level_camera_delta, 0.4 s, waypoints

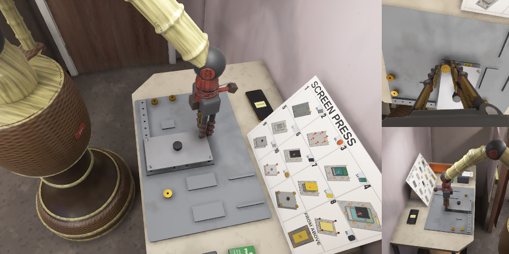R 53 716 502, 0 100 0, 37 0 -93, 31. Base. Camera 779, 1 82 58, 100 -2 0

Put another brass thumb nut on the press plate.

R483459524500441500505 B500500500
